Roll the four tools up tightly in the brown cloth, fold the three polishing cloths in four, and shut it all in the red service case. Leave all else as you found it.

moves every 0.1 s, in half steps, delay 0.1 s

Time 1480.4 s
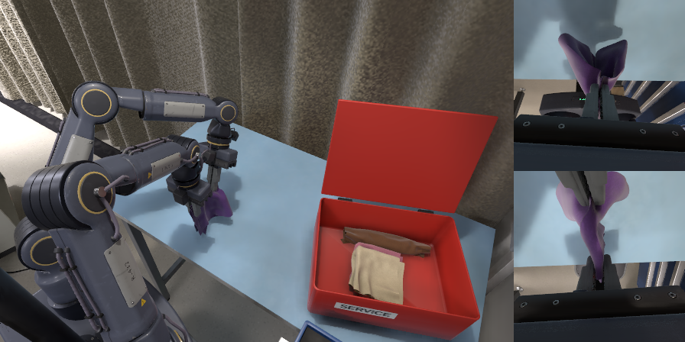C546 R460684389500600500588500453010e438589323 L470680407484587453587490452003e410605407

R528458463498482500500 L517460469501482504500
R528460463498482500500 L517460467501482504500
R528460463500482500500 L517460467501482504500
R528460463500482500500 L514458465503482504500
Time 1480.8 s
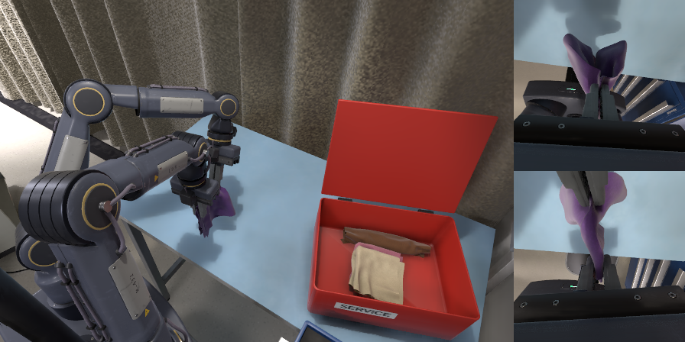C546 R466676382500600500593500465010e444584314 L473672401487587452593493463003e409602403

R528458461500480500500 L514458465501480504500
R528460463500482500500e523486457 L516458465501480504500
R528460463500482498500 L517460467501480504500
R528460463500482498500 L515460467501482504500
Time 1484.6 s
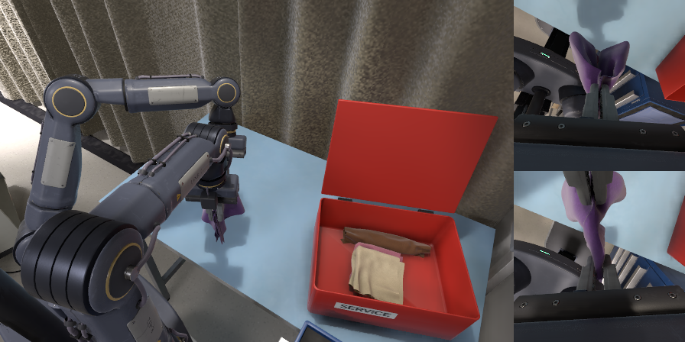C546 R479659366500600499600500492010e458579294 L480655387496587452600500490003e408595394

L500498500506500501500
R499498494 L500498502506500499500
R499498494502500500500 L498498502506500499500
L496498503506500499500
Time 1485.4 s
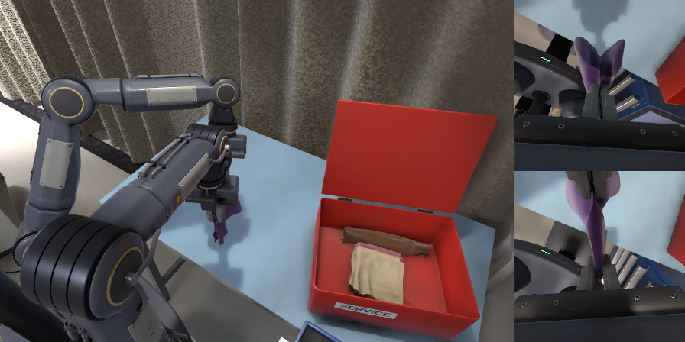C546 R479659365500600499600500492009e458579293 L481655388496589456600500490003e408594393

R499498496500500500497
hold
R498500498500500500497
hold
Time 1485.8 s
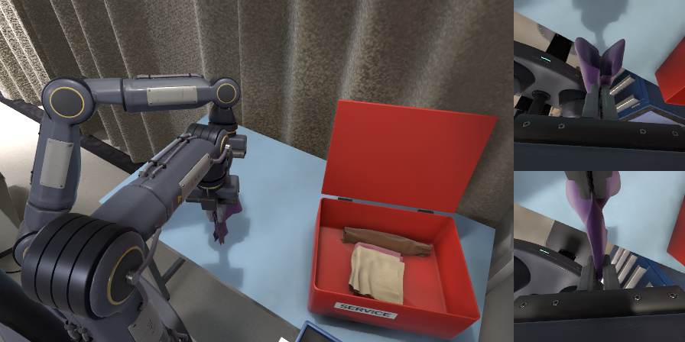C546 R479659365500600500600500492009e458579293 L481655387496589455600500490003e408594393

hold
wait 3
L498500498502498500500 B502500500
R498498498502502500500 L498500498504498499500 B512500500
L498498500 B528500501
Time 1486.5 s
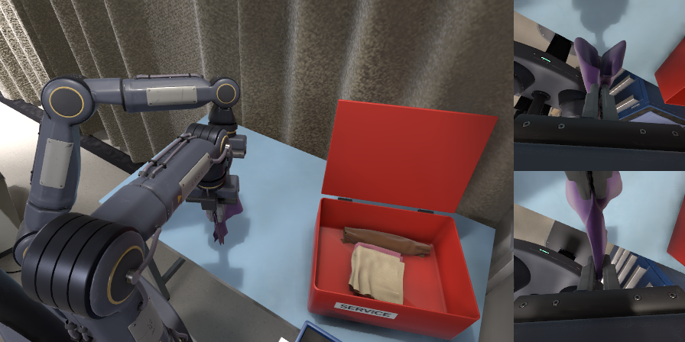C546 R479659366500600500600500492009e459579294 L481655388496590457600500491003e409594394

B543500501
B548500501
B544500501
R497498496 B531500501
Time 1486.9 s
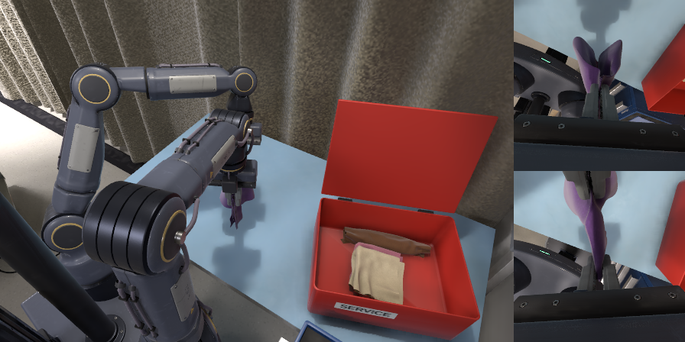C546 R492659381500600500600500492009e471579308 L493656403496590457600500491003e420594408

hold
hold
hold
R502500502 L500502502 B494500500
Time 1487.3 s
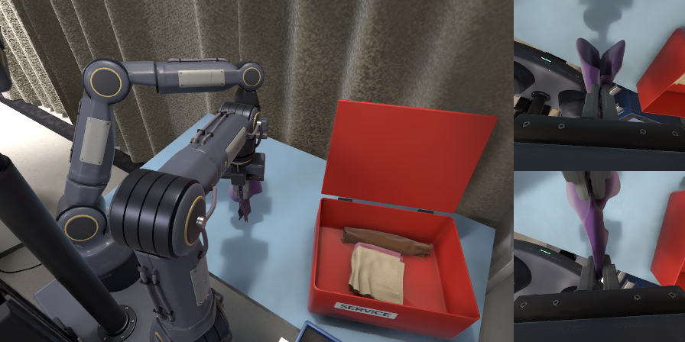C546 R493658382500600501600500492009e473579309 L494655404497590457600500491003e421593410

R505502505 B491500500
hold
hold
hold
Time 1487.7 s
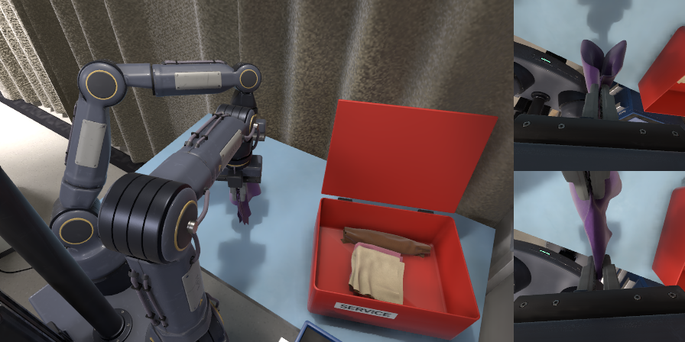C546 R491658381500600500600500492009e472579308 L493655403496590457600500491003e420594408

hold
hold
L497496496
hold
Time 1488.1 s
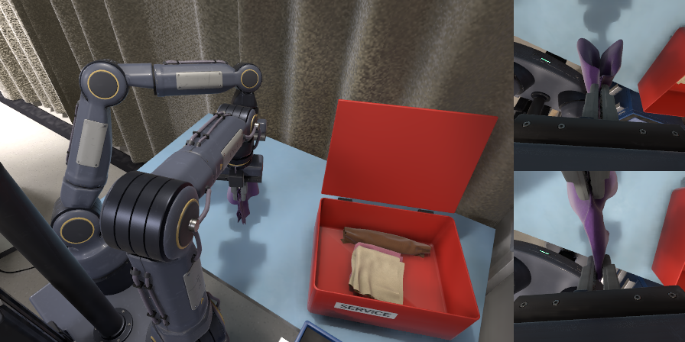C546 R492659381500600500600500492009e472579308 L493655403496590457600500491003e420594408

hold
hold
hold
hold
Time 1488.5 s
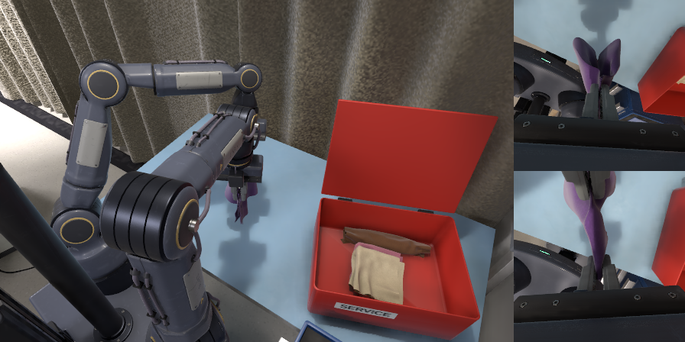C546 R492659381500600500600500492009e472579308 L493655404496590457600500491003e420594408

hold
hold
hold
hold
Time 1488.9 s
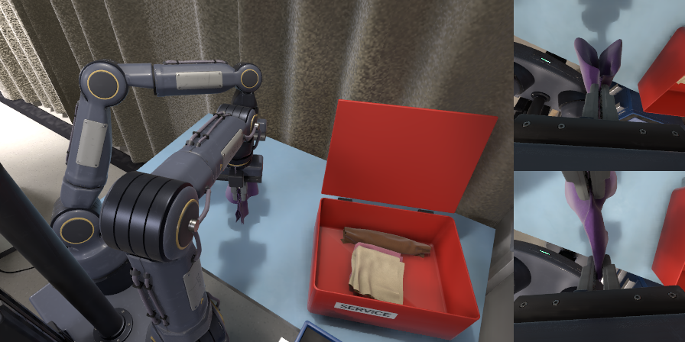C546 R492659381500600500600500492009e472579308 L493655404496590457600500491003e420594408

B499500500
B497500500
B494500500
B494500500
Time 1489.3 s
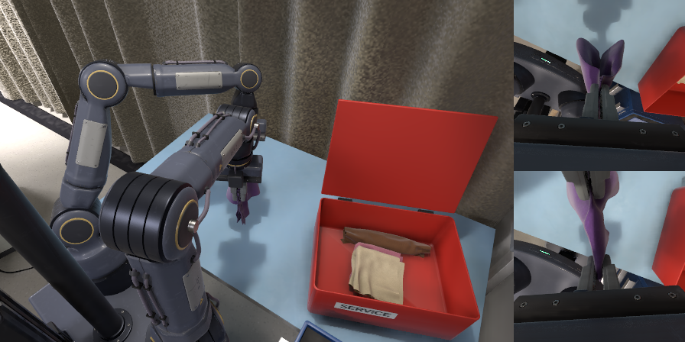C546 R491659381500600500600500492009e471579307 L493655403496590457600500491003e420594407

B501500500
hold
hold
hold
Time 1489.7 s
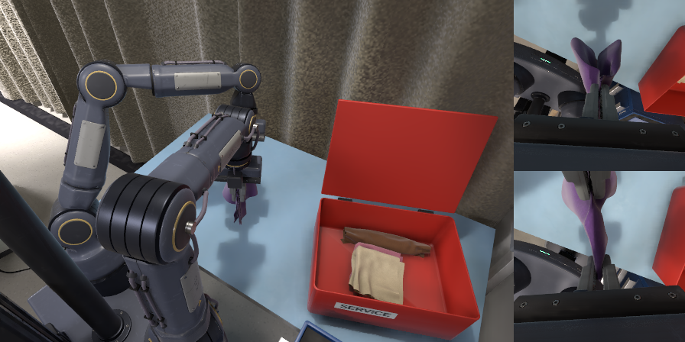C546 R492659381500600500600500492009e471579308 L493656403496590457600500491003e420594408

hold
hold
hold
hold
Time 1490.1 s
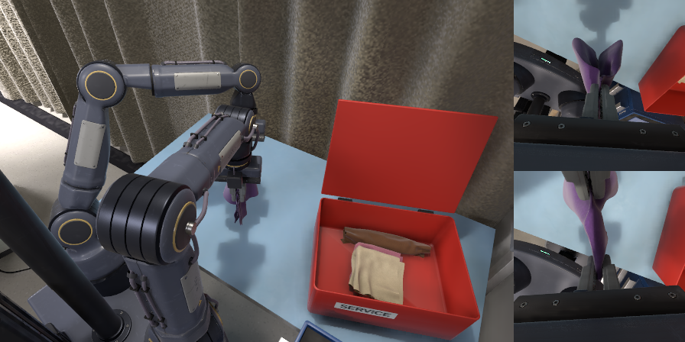C546 R491659381500600500600500492009e471579308 L493655403496590457600500491003e420594408

hold
hold
hold
hold
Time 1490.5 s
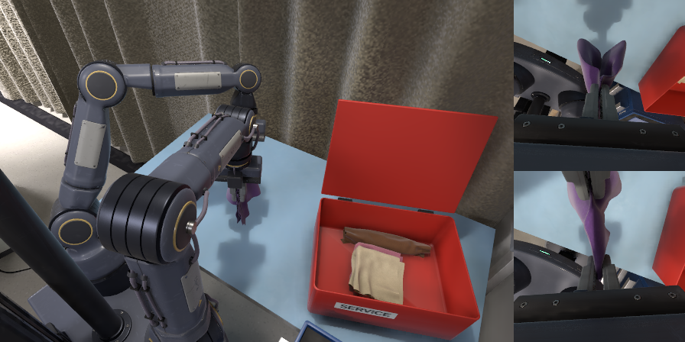C546 R491659381500600500600500492009e471579308 L493655403496590457600500491003e420594408

hold
hold
hold
hold
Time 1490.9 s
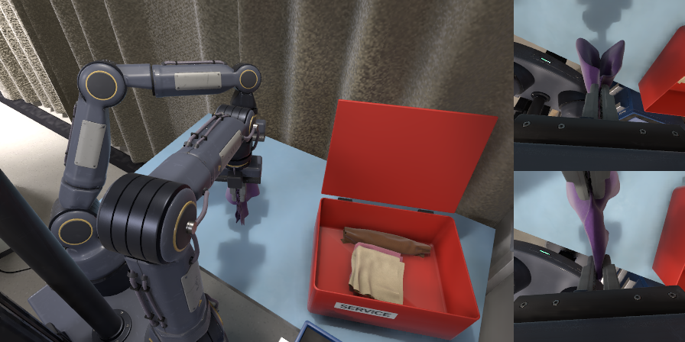C546 R491659381500600500600500492009e471579308 L493655403496590457600500491003e420594408

hold
hold
hold
hold
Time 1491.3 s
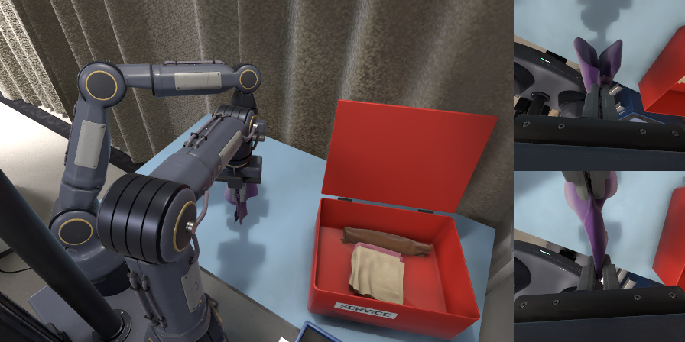C546 R491659381500600500600500492009e471579308 L493655403496590457600500491003e420594408

hold
hold
hold
hold
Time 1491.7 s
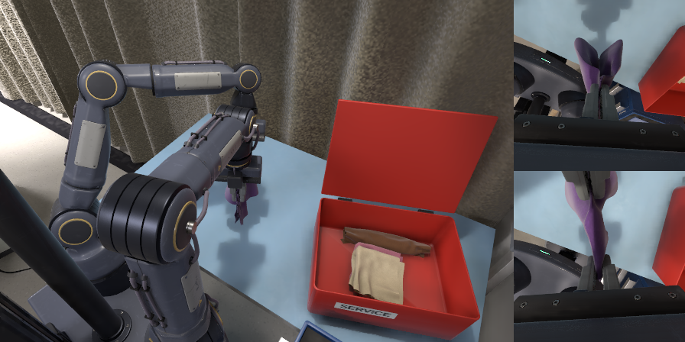C546 R491659381500600500600500492009e471579308 L493655403496590457600500491003e420594408

R504498497500498500500 L501498496500496500500
R511496494500494500500 L507496493500492500500
R524494488500488500500 L514492487500488500500
R534490484500482500500 L521490482498482500500
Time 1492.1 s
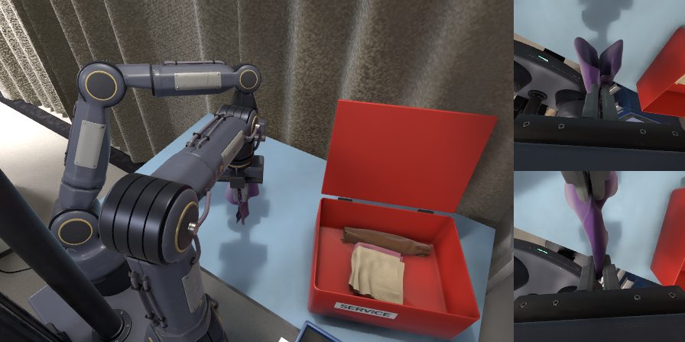C546 R494658380500600500600500496009e473579307 L494655402498590457600500496003e420594407

R547488480500474500500 L528488475498476498500
R555486478500470500500 L533486470498472498500
R561486475500468498497 L537484467498468498500
R563486475500468498500 L539484467498466498500
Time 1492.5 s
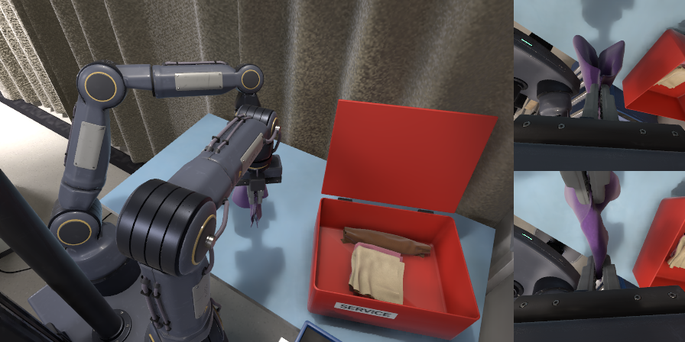C546 R505656376500600500599500517005e478579304 L501652396507589456599500515003e421593404

R565484475500466500497 L539484469498466498500
R564484473500466500500 L541484466498466498500
R560486473500466498500 L539486467498466498500
R560486471500466498500 L539486465498466500500
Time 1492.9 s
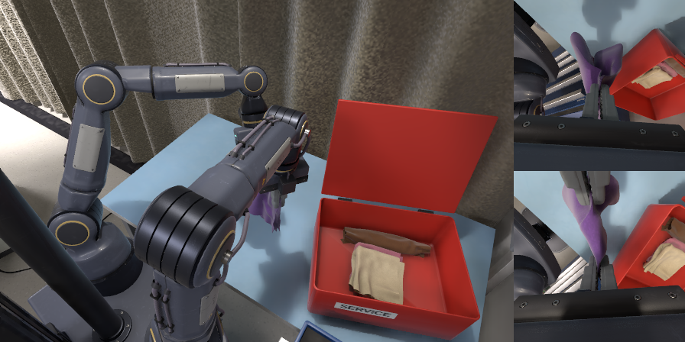C546 R519653370500600500592500540004e484580302 L510649390518589457592500539003e422591400

R558486470500468500500 L536486461500468500500
R557488466500470500500 L537488457500470498500
R556490460500472498500e510502490 L536490449500472498500
R553492456500472498500e508502488 L537492445500472498500
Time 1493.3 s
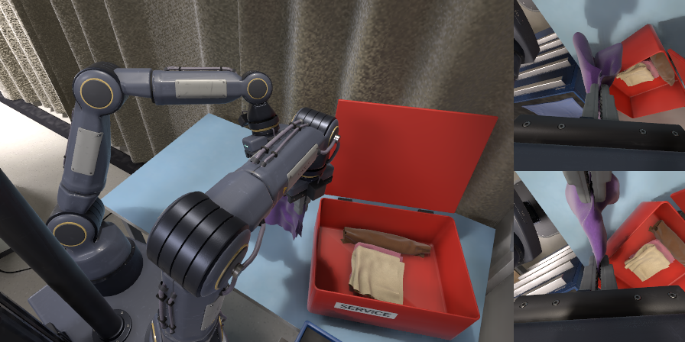C546 R531651364500600500581500559004e487581300 L518647381527588462582500557003e424590395

R549494455500474500500 L534494441500474500500
R549494453500474500500 L534494439500474500500
R547494453500474500500 L534494437500476500500
R546494451500474498500 L534494439500474498500
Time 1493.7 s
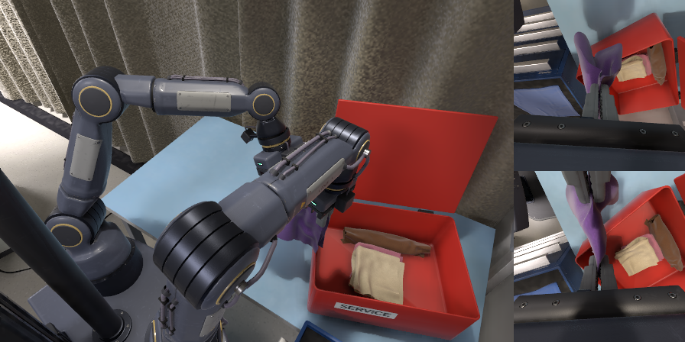C546 R541650354500600500569500573004e489581297 L526646369533589467570500571003e428589387

R547494453500476498500 L534492439500474498500
R547494453500476500500 L534494439500476498500
R547494453500476500500 L534494439500478500500
R546496451500478500500 L534496439500478500500
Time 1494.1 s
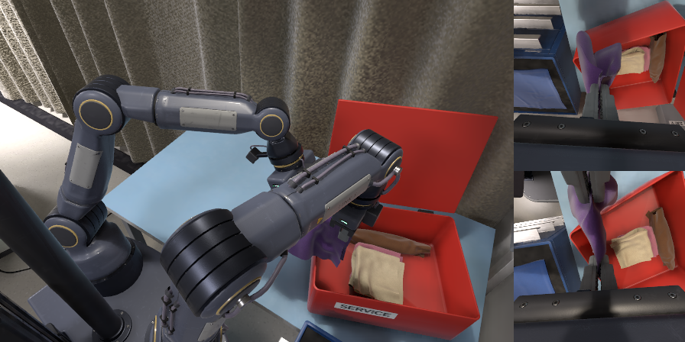C546 R552649345499600500555500583004e491582296 L534645356538588473557500582003e433590378

R542496452500480498500 L534494441500480498500
R541496454500482498500 L533496444500482498500
R540496452500484498500 L535498443500484500500
R538498453500486500500 L535500445500486500500
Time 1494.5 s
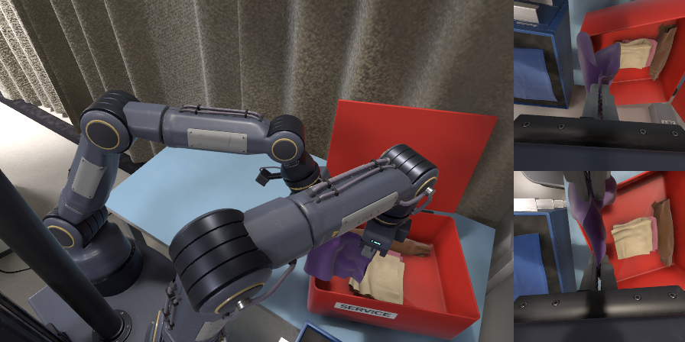C546 R561648335500600500544500590004e493582297 L541645344542588479546500589003e439593368

R534500453500488500500 L531500446500488498500
R531500454500490500500e509502517 L527498445500490498500
R524500451500492498500e506502509 L521500444500492500500
R518502452500494498500e504502499 L513502449500492500500
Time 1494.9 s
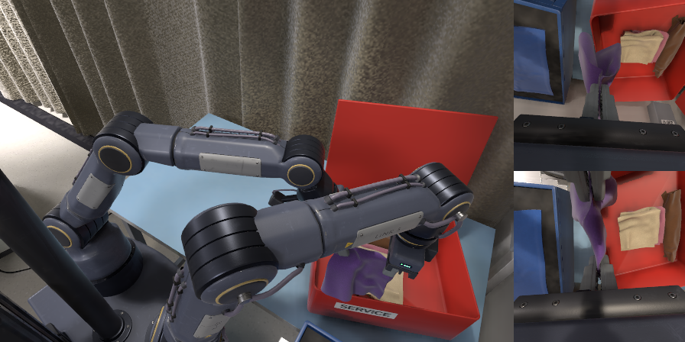C546 R568649325500600500537500593004e494583299 L548645333543588482539500592003e446598360

R511502457500494500500 L509502456
R504502467500496500500 L504502465
R500500478 L500502476500498498500
R497500484 L497500484
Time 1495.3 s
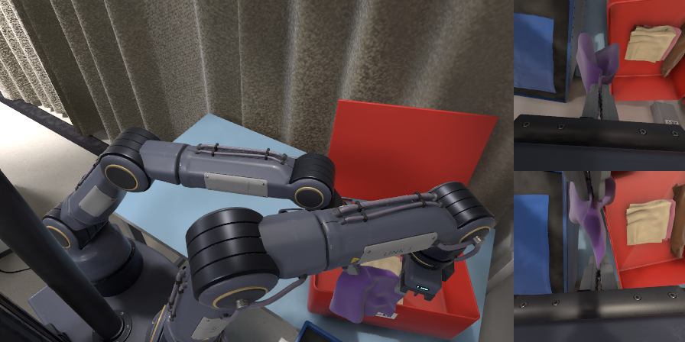C546 R571650318500600500535500594004e495583297 L550646325544588483537500593003e448601355

R496498490 L497498492
hold
hold
hold
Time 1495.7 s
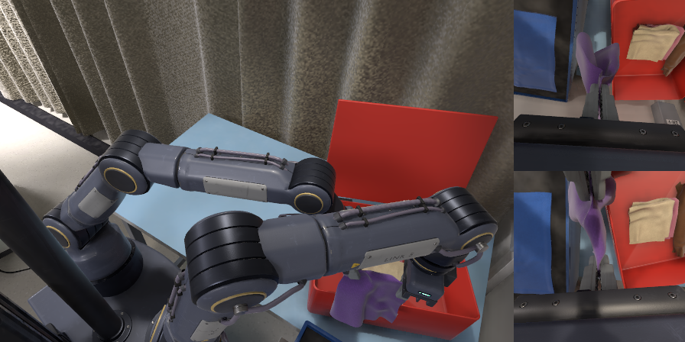C546 R571650317500600500535500594004e495583296 L550646324544588483536500593003e448601354

L496498499
R496498501
R494498501 L492498499
R492498501
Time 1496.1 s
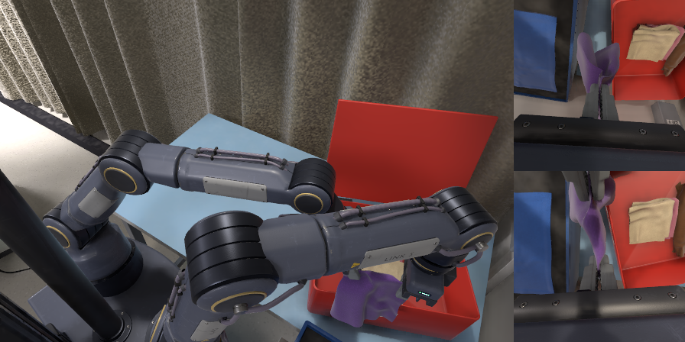C546 R570650317500600500535500594004e495583296 L550646324544588483536500593003e448601354

hold
hold
hold
hold
hold
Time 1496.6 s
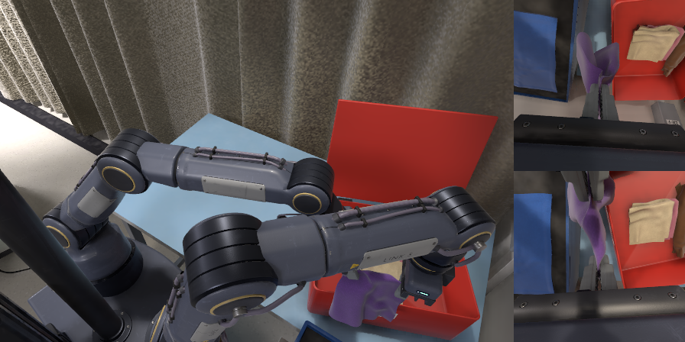C546 R570650317500600500535500594004e494583296 L549646324544588483536500593003e447600354

hold
hold
hold
hold
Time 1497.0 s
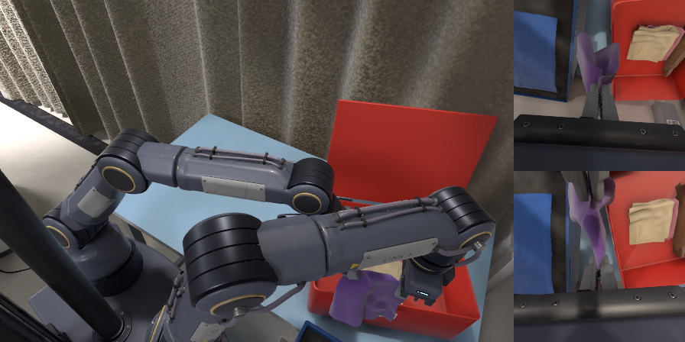C546 R570650317500600500535500594004e494583296 L549646324544588483536500593003e447600354

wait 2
Re504502489
Re507504481
Re506504479
hold
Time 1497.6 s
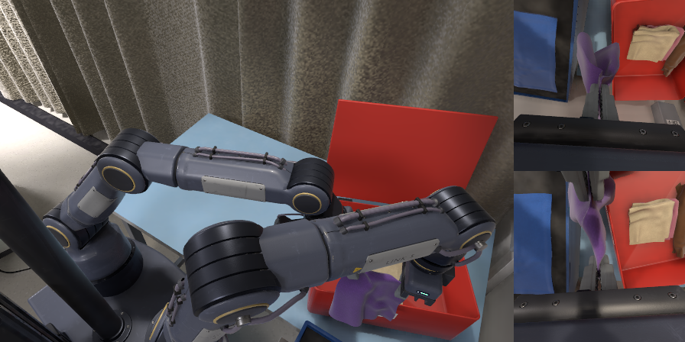C546 R570650317500600500535500594004e495583293 L549646324544588483536500593003e447600354

Re506504487
hold
Re506504487
hold
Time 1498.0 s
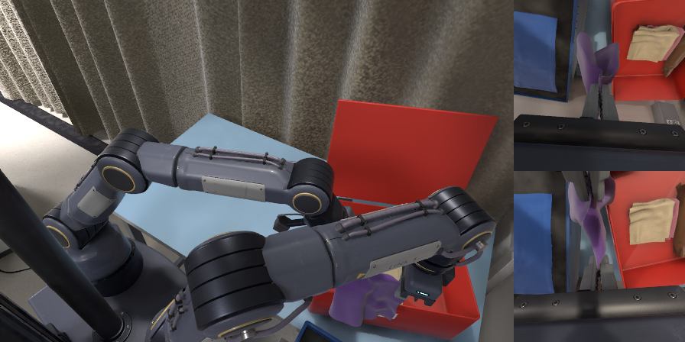C546 R570650317500600500535500594004e496584291 L549646324544588483536500593003e447600354

hold
Re505504491
hold
hold
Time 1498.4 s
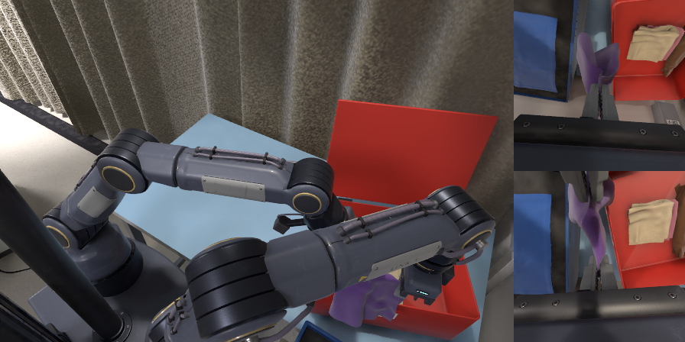C546 R570650317500600500535500594004e497585288 L549646324544588483536500593003e447600354

Re505502491
hold
R497498496
Re505504491
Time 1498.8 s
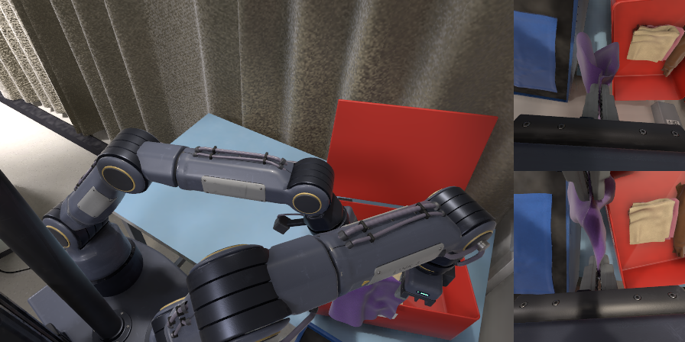C546 R570650317500600500535500594004e497585287 L549646324544588483536500593003e447600354

hold
hold
hold
hold
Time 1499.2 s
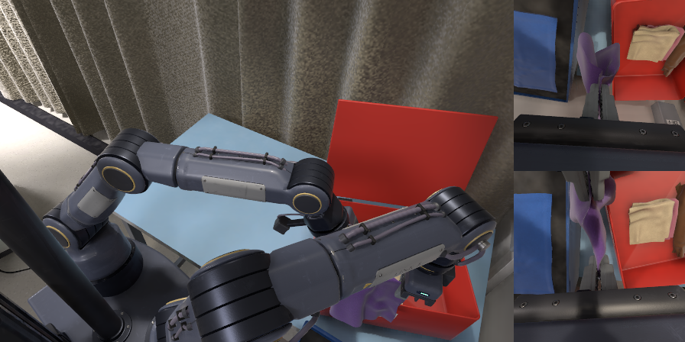C546 R570650317500600500535500594004e498585286 L549646324544588483536500593003e447600354

hold
hold
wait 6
R499498496 L497498494
R501500492500498500500 L500500490500498500500e504510479
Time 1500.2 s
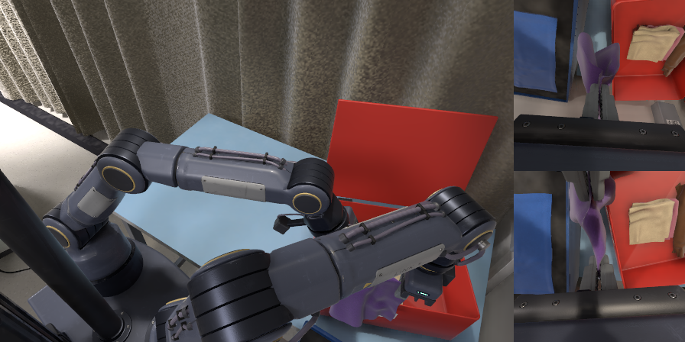C546 R570650317500600500535500594004e498585286 L549646324544588483536500593003e447600354

R504504485498496500500 L503506483500496502500e508516466
R507510481498496498500 L506510477500496500500e510520462
R512518476498494498500 L510516474498494500500e513524457
R516524477496494501500 L514524473498494500500e515532457
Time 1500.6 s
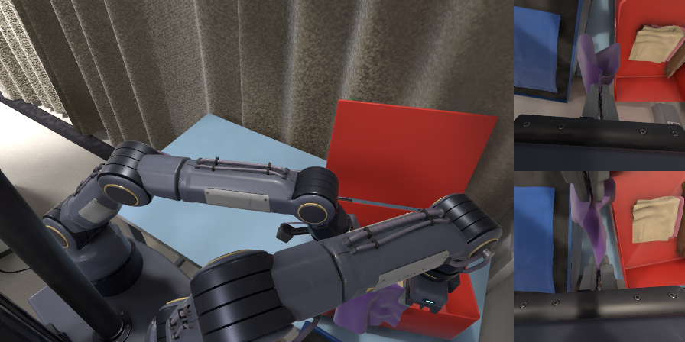C546 R572652313500600499532501595004e498586286 L551649320544588484534501594003e449604347

R521532478494492501500 L518532475496494501500e519536458
R523538482494492501500 L518538477494494501500e520538464
R522540488492494501500 L520540486492494501500e522536476
R522540496492494501500 L521542492490494502500e524536488
